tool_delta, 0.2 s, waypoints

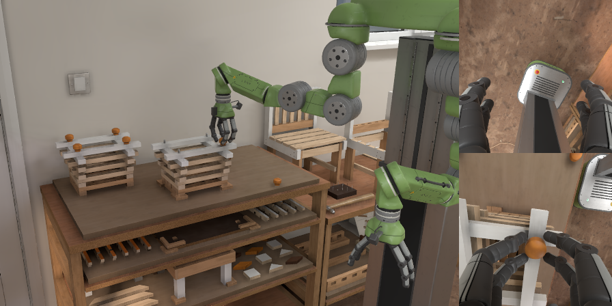R -21 542 1736, 0 100 0, 63 0 -78, 23, tips 18 -19 147, 18 19 147, -18 19 147, -18 -20 147. L 401 681 1047, 0 100 0, -77 0 64, 126, tips 18 74 147, 18 -74 147, -18 -74 147, -18 74 147. Base. Camera 770, 0 33 95, 100 -1 0

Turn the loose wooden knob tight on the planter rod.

R499500500500500446499t500499500i500500500m500500500r500500500 L500500500500500500500 B500500500
